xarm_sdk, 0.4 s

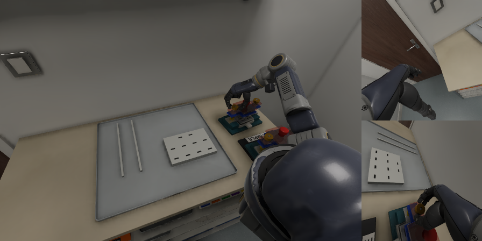R 439 -578 128, 0 0 -100, 82 57 0, 31, tips 15 24 124, 24 70 125, 7 70 125, -10 41 62, -21 39 57. L 368 450 346, 0 0 -100, -100 0 0, 96, tips 15 12 123, 21 -106 124, 4 -106 125, -13 -107 122, -28 -104 102. Base. Head -34 44. Camera 100 -47 601, 59 -41 -70, -57 -83 0
right.set_servo_cartesian([438.6, -577.9, 127.8, -179.9, 0.2, 124.8])
right.set_gripper_position(274)
right.move_thumb(15.5, 24.0, 124.1)
right.move_index(24.0, 69.8, 125.2)
right.move_middle(6.6, 70.0, 125.2)
right.move_ring(-9.7, 41.3, 62.1)
right.move_little(-21.3, 38.9, 56.8)
left.set_servo_cartesian([367.9, 450.2, 346.5, 179.9, 0.0, -90.0])
left.set_gripper_position(850)
left.move_thumb(15.1, 12.0, 123.1)
left.move_index(21.1, -105.7, 124.2)
left.move_middle(4.0, -106.2, 125.3)
left.move_ring(-12.5, -106.9, 121.5)
left.move_little(-28.1, -104.4, 102.2)
base.move(0.0, 0.0, 0.0)
head.move(-34.4, 44.0)

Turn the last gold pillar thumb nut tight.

right.set_servo_cartesian([438.3, -577.7, 127.3, -180.3, 0.3, 130.1])
right.set_gripper_position(195)
right.move_thumb(15.6, 32.2, 122.8)
right.move_index(23.1, 64.5, 124.8)
right.move_middle(6.1, 64.4, 123.8)
right.move_ring(-9.7, 40.5, 65.3)
right.move_little(-21.4, 39.1, 59.4)
left.set_servo_cartesian([367.8, 450.4, 346.5, 179.9, -0.1, -90.0])
base.move(-0.1, -0.1, 0.0)
